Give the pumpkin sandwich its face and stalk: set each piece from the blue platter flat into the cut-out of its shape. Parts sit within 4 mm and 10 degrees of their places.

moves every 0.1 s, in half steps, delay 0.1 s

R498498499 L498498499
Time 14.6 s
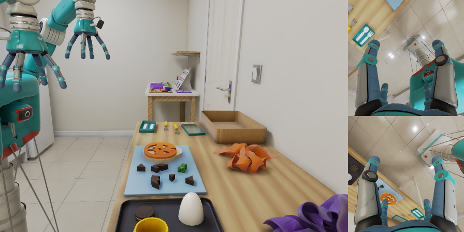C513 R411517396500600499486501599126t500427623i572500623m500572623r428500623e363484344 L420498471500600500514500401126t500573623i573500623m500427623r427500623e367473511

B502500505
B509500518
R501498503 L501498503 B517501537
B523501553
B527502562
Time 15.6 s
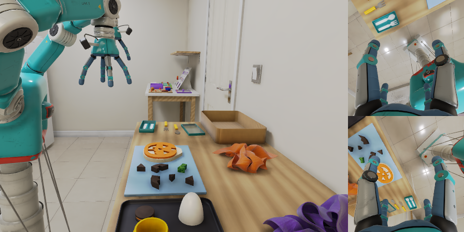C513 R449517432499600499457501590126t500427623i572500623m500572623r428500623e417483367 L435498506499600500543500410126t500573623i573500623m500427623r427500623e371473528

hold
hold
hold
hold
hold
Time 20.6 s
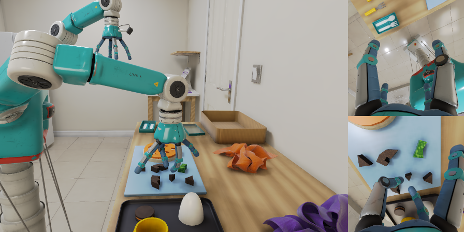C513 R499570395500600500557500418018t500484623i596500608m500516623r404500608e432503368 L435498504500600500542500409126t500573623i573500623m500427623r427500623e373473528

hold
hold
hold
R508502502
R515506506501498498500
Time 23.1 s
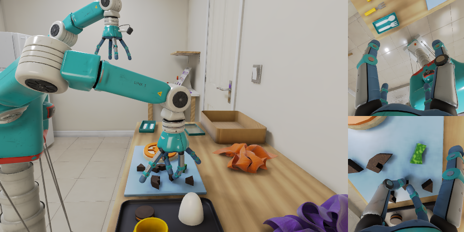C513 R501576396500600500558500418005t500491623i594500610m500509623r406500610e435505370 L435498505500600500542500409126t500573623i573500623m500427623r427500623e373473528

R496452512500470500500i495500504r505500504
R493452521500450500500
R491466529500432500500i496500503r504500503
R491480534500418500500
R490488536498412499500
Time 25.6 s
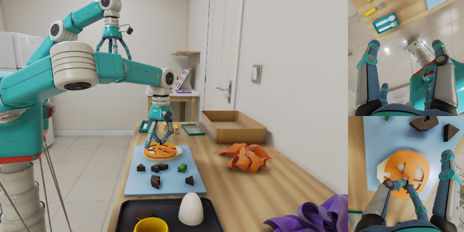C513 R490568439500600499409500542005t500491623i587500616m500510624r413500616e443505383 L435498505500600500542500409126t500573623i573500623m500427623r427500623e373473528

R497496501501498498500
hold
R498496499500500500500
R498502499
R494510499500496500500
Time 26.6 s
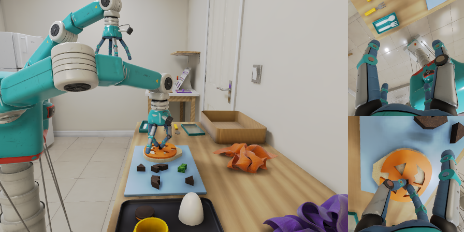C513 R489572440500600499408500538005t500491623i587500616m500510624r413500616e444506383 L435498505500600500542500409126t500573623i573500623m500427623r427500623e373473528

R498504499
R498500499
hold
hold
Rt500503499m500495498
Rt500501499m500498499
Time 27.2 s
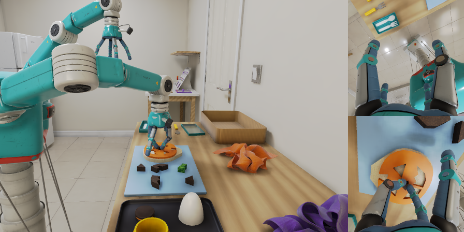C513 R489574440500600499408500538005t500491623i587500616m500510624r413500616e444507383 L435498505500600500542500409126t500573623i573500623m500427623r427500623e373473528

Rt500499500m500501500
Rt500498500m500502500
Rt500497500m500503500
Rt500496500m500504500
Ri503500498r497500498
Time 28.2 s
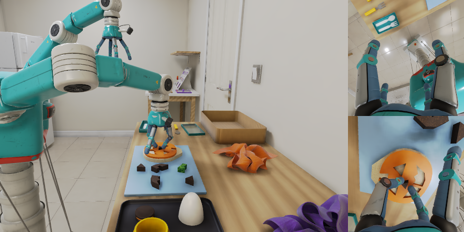C513 R489572439500600499408500538015t500486624i594500611m500514623r406500611e444507383 L435498505500600500542500409126t500573623i573500623m500427623r427500623e373473528

R524468449500502500500i503500497r497500497
R540476419500504500500
R551486398500504500500e485504472
R556492389500504500500e489504478
R557496387500504500500
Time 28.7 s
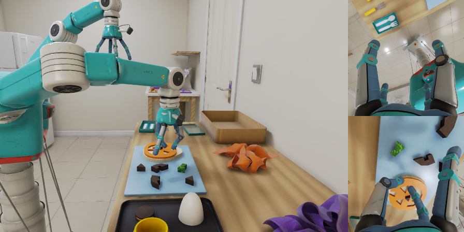C513 R499566421500600500409500540015t500486624i594500611m500514623r406500611e441506378 L435498504500600500542500409126t500573623i573500623m500427623r427500623e373473528

R555504386500506500500
R552508392
R541514418498504499500
R526518446
R512512472
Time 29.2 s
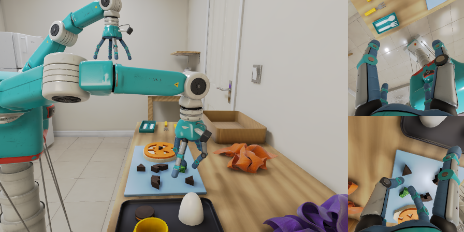C513 R513569395500600500410500544015t500486624i594500611m500514623r406500611e442512376 L435498504500600500542500409126t500573623i573500623m500427623r427500623e373473528

hold
hold
hold
hold
hold
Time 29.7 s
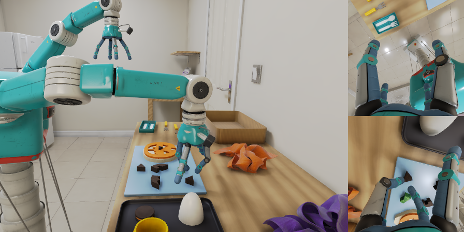C513 R514571393500600500410500544015t500486624i594500611m500514623r406500611e443513377 L435498505500600500542500409126t500573623i573500623m500427623r427500623e373473528

R497506501t500495499m500505500
R495516502
R496522500t500496500
R498522499
R498518499e504504502
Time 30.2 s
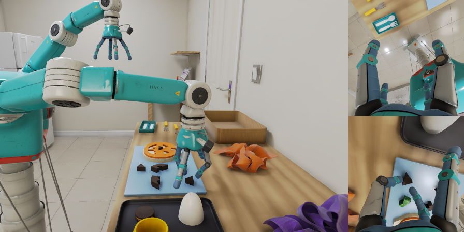C513 R514575393500600500410500544024t500481623i594500611m500519623r406500611e442514376 L435498504500600500542500409126t500573623i573500623m500427623r427500623e373473528

R497510501e501496503
R499502502e501498503
hold
hold
hold
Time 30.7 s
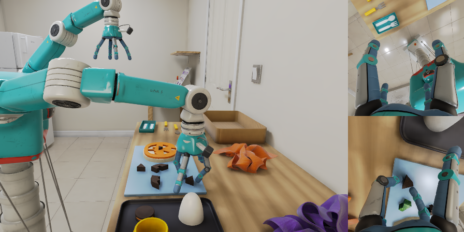C513 R514577393500600500410500544025t500481623i594500611m500519623r406500611e443515376 L435498505500600500542500409126t500573623i573500623m500427623r427500623e373473528

Rt500505500i503500498m500496500r497500498
Rt500506500
Rt500506500m500495500
Rt500506500m500495500
Rt500506500m500495500
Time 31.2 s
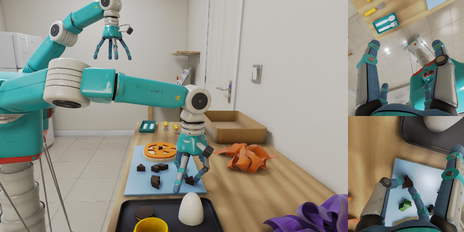C513 R514577393500600500410500544015t500487623i596500609m500515623r404500609e443515376 L435498505500600500542500409126t500573623i573500623m500427623r427500623e373473528

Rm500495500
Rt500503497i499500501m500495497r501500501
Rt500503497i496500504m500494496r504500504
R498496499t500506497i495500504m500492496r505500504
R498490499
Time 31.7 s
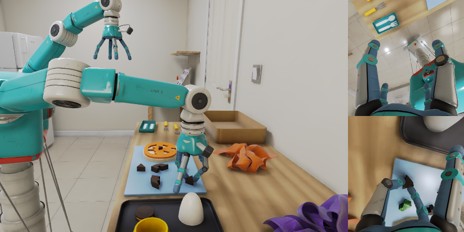C513 R514577393500600500410500544010t500489623i594500610m500513623r406500610e443515376 L435498504500600500542500409126t500573623i573500623m500427623r427500623e373473528

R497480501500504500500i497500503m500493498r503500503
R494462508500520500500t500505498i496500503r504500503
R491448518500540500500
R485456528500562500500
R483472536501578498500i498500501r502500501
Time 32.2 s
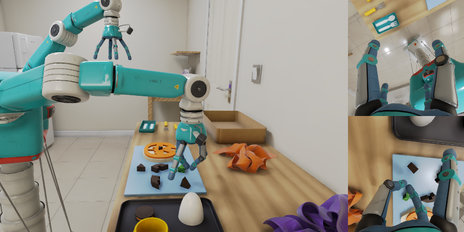C513 R512569395500600500422500562000t500494622i588500615m500507621r412500615e442512376 L435498505500600500542500409126t500573623i573500623m500427623r427500623e373473528

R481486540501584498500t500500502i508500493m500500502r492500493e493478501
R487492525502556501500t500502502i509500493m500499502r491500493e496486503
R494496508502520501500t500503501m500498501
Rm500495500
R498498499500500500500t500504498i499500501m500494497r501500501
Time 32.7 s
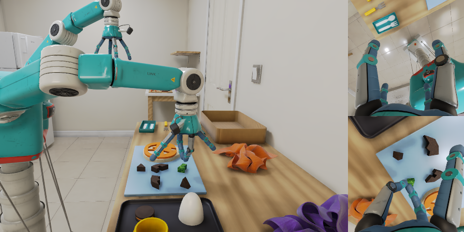C513 R509567402500600500459500591000t500496624i596500608m500507624r404500608e441508376 L435498504500600500542500409126t500573623i573500623m500427623r427500623e373473528

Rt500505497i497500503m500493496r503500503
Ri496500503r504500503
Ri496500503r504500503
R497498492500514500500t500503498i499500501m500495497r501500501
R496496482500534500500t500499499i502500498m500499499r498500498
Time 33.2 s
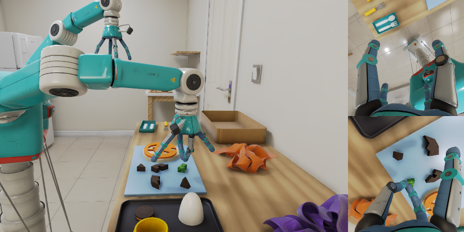C513 R509567402500600500460500592000t500496623i592500612m500506623r408500612e441508376 L435498504500600500542500409126t500573623i573500623m500427623r427500623e373473528

R494496468500556500500t500495500i504500497m500503500r496500497
R494498456501576498500t500494500m500504500
R491498452501588498500i503500497r497500497
R489498452500590500500e484492483
R492498460500574500500i502500498r498500498
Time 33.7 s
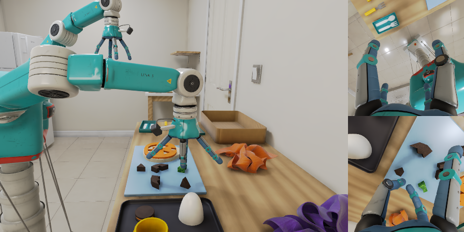C513 R508567392500600500523500597006t500490623i595500610m500509623r405500610e438508372 L435498504500600500542500409126t500573623i573500623m500427623r427500623e373473528

R497496471500552500500i502500498r498500498
R497510485500530500500i502500498r498500498
R498526495
R500528500
R502520505i502500498r498500498
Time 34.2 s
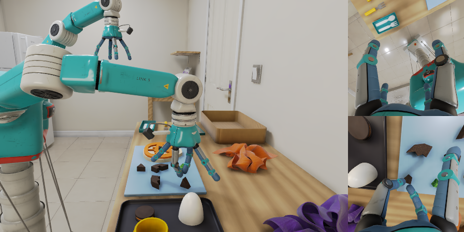C513 R507571386500600500554500584007t500490623i593500611m500510623r407500611e436508370 L435498504500600500542500409126t500573623i573500623m500427623r427500623e373473528

R503508508
R505502512
R509500514i502500498r498500498
R509500514m500502501
R509500514i502500498r498500498
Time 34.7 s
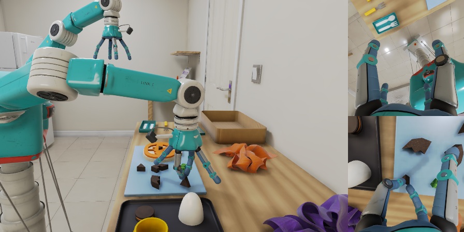C513 R509573389500600500554500584006t500490623i592500612m500509623r408500612e438510372 L435498505500600500542500409126t500573623i573500623m500427623r427500623e373473528

R508500515i502500498r498500498
R510500516
R511500517
R510486516i504500497r496500497
R506466510
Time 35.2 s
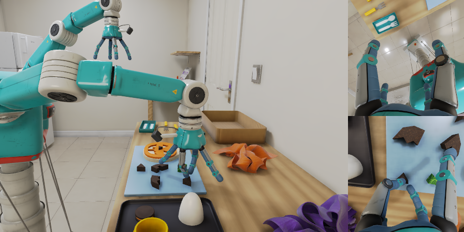C513 R512574394500600500554500584007t500490623i590500614m500511623r410500614e441511376 L435498505500600500542500409126t500573623i573500623m500427623r427500623e373473528

R502466505
R499482502i503500497r497500497
Ri503500497r497500497
Ri503500497r497500497
Rt500498500m500501500
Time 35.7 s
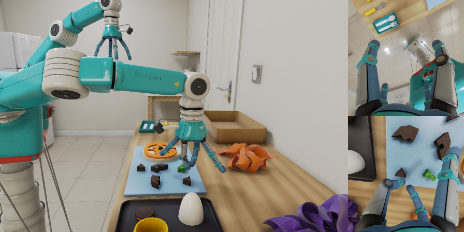C513 R513569395500600500554500584007t500490623i593500612m500511623r407500611e442510377 L435498504500600500542500409126t500573623i573500623m500427623r427500623e373473528

R497490496500512500500t500491500m500509500
R497484496500530500500
R496482495500550500500m500507500e496490500
R494488495500564500500e494488499
R493488492501574498500e495486497
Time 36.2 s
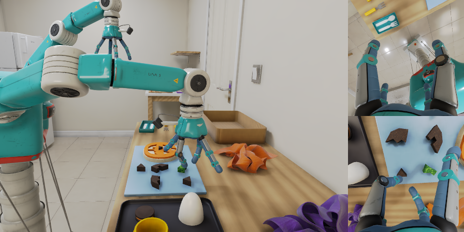C513 R512566394500600500575500566024t500481623i593500611m500518623r407500611e441508377 L435498505500600500542500409126t500573623i573500623m500427623r427500623e373473528

R493484492501580498500
R493486492500582500500
R493496492502582501500
R493504492502578501500
R494508495500570500500
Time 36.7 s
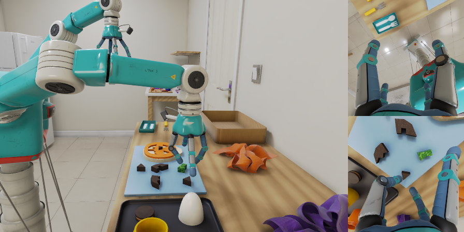C513 R511565392500600500600500498025t500481623i593500611m500519623r407500611e440506376 L435498505500600500542500409126t500573623i573500623m500427623r427500623e373473528

R494518495500558500500e497498496
R496530495500544500500
R496524498500524500500
R498510499500508500500
hold
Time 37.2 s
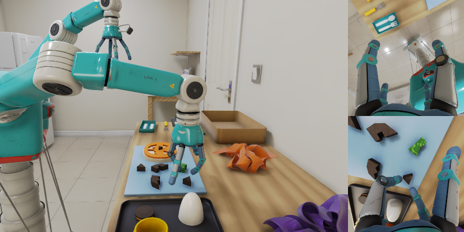C513 R510571391499600500591501459025t500481623i593500611m500519623r407500611e440507375 L435498504500600500542500409126t500573623i573500623m500427623r427500623e373473528

R498496499
R498498499
R502504501
R508514502
R508520502
R502522501
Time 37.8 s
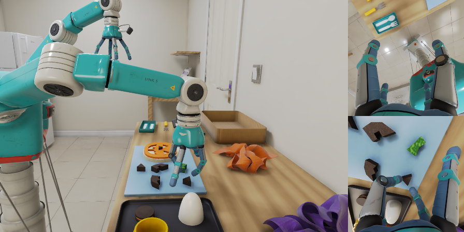C513 R511572391500600500591500459025t500481623i593500611m500519623r407500611e440508376 L435498504500600500542500409126t500573623i573500623m500427623r427500623e373473528

R499518502
R498510499
R498504499
R498500499
hold
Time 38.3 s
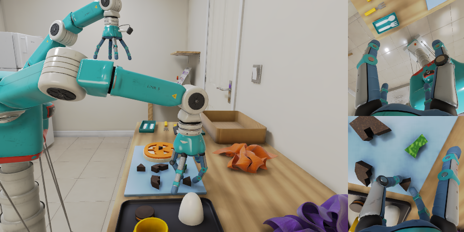C513 R512577392499600500591501459025t500481623i593500611m500519623r407500611e441510376 L435498505500600500542500409126t500573623i573500623m500427623r427500623e373473528

hold
Rt500505500m500495500
hold
Rt500505500m500495500
Rt500505500m500494500
Rt500505500m500494500
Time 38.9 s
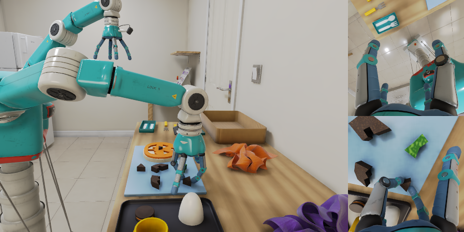C513 R512577392500600500591501459016t500485623i593500611m500515623r407500611e441510376 L435498504500600500542500409126t500573623i573500623m500427623r427500623e373473528

Rt500501499m500498499
Rt500503497i501500499m500494496r499500499
Ri499500500r501500500
R498496499t500505498i499500501m500493497r501500501
R498488499i499500500m500494498r501500500
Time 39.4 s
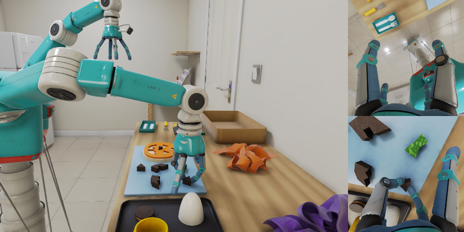C513 R512577392500600500591501459012t500487623i592500612m500512623r408500612e441510376 L435498504500600500542500409126t500573623i573500623m500427623r427500623e373473528

R498472504501496498500
R494448511501480498500i500500499r500500499
R490436519498458499500i496500503r504500503
R486452527497438501500i497500502r503500502e494480503
R485476533499426502500e495486504
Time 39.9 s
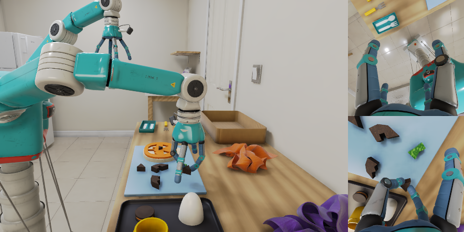C513 R511568394500600500596500474012t500488623i590500613m500513624r410500613e440507376 L435498504500600500542500409126t500573623i573500623m500427623r427500623e373473528

R485496537500418500500i498500501r502500502e497492501
R484504539500414500500
R484502539500412500500
R484498539500412500500
R484496539500414500500r499500499
